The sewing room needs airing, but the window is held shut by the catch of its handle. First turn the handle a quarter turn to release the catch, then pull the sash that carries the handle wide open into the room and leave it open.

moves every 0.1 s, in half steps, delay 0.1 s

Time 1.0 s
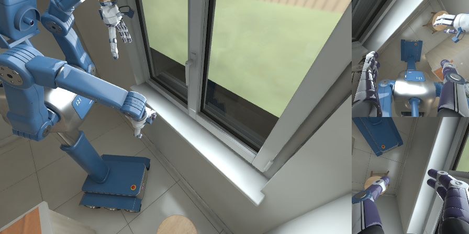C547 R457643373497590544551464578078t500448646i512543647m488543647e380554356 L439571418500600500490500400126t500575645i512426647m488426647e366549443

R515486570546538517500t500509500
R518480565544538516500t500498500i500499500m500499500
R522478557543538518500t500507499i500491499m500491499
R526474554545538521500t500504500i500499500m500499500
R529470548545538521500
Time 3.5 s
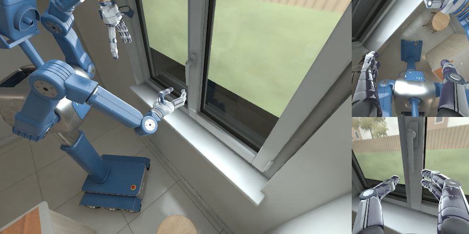C547 R494619400552500586586500448042t500470645i512529647m488529647e395566357 L439571417500600500490500400126t500575645i512426647m488426647e366549443

R539496573t500512500i500488500m500488500
R539496573500498500500t500505499i500496499m500496499
R532496565t500515494i500487496m500487496
R523496551t500506499i500495499m500495499
R513496537t500515494i500488496m500488496
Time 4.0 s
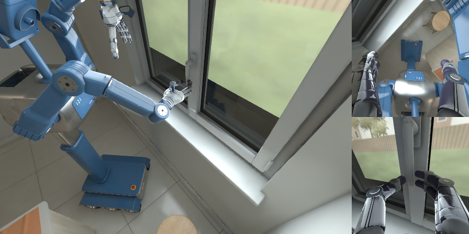C547 R505618417551500586586500449011t500487643i512515645m488515645e401573369 L439571418500600500490500400126t500575645i512426647m488426647e366549443

R507496528t500498502i500500501m500500501
R505498527t500499501
R505498527
Rt500502499
Rt500504499i500496499m500496499
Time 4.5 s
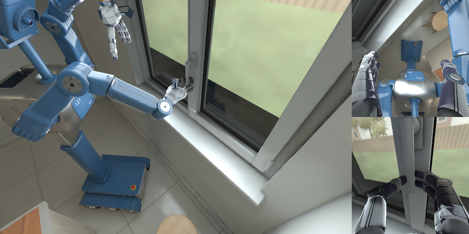C547 R507618422551500586586500449012t500486644i512515646m488515646e402576373 L439571417500600500490500400126t500575645i512426647m488426647e366549443

Rt500497502i500502501m500501501
Ri500502501m500502501
hold
hold
hold
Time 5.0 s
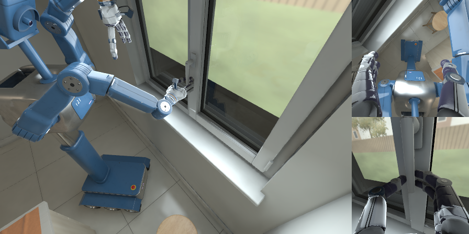C547 R507618421551500586586500449015t500484646i512515647m488515647e402576373 L439570417500600500490500400126t500575645i512426647m488426647e366549443

R494498509
hold
R489496502
hold
hold
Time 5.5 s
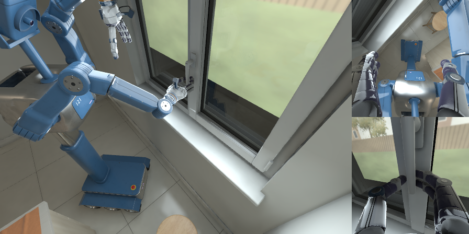C547 R507618422551500586586500449015t500483646i512515647m488515647e402576373 L439571417500600500490500400126t500575645i512426647m488426647e366549443

R500498498493500495500
R506496489486500489500
R510494480477500481500
R513490474472498476500
R518488469468500474500
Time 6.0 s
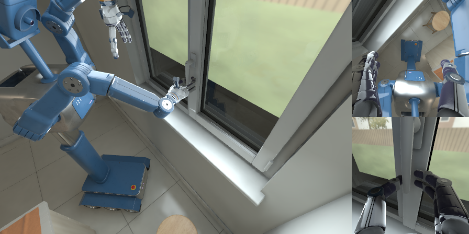C547 R510618420551505586585486450021t500478647i512515647m488515647e402576371 L439571418500600500490500400126t500575645i512426647m488426647e366549443

R521486463468500474500t500509497
R524484460468502474500t500516496
R529482455468502474500t500523494
R531480447470502474500t500531492
R531476445470500474500t500538490
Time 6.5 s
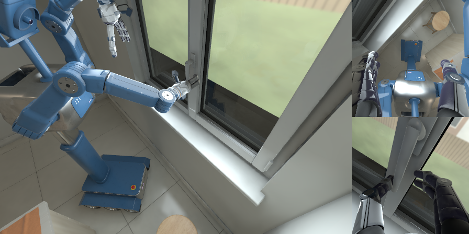C547 R513614416553517583578453459041t500458649i512515647m488515647e402575368 L437570420500600499490499400126t500575645i512426647m488426647e366549443

R529472446470500476500t500544488
R522466449470502476500t500548486
R512462458470502476500t500551483
R506458469470502476500t500550481
R501454474472502476500
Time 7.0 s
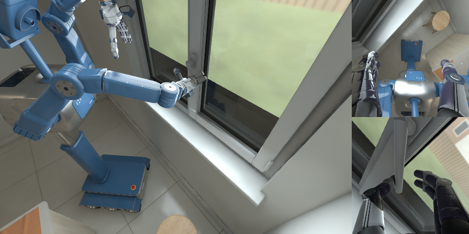C547 R520608408558527577564427477031t500467648i512515647m488515647e401573365 L439571418500600500490500400126t500575645i512426647m488426647e366549443

R498450479472502474500t500542482
R493446484472502474500
R489444492470502474500
R486444497470500476500
R484440499470500474500
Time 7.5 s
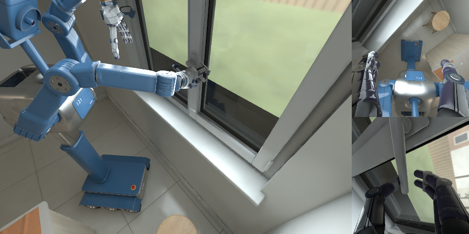C547 R523600404566533568545411499021t500477646i512515647m488515647e398569366 L440571417500600500490500400126t500575645i512426647m488426647e366549443

R479446504474500477500
R476450508479500480500
R476456508485500485500
R476458508488500488500
R476464510493500493500
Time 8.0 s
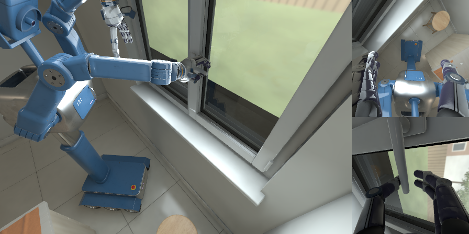C547 R524593403571535561531407519020t500478646i512515647m488515647e394565368 L441571417499600500490500400126t500575645i512426647m488426647e366549443

R476468508
R476468508501500496500
Rt500534483
hold
R476472508t500518493i500495500m500495500
